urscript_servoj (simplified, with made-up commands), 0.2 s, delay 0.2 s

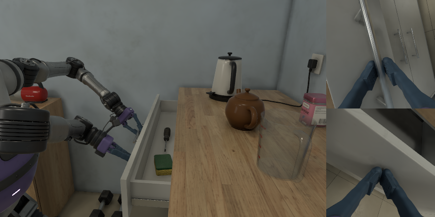R joints 86 -7 -114 90 -151 83 94, 520 99 813, 84 3 -55, 21 -94 27, 0. L joints 58 84 -87 114 -132 15 -44, 501 371 795, 72 -34 -61, -65 1 -76, 8. Torso joints 149. Camera 694 -590 1248, -8 94 -33, 100 9 1
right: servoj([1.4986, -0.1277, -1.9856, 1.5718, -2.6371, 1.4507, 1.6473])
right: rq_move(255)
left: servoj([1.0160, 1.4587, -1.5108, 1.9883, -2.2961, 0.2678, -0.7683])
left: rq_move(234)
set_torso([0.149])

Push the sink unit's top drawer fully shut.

right: servoj([1.5010, -0.1357, -1.9886, 1.3217, -2.6072, 1.2392, 1.5278])
right: rq_move(254)
left: servoj([1.1317, 1.2826, -1.5366, 1.7624, -1.9663, 0.3073, -1.0696])
left: rq_move(255)
set_torso([0.148])
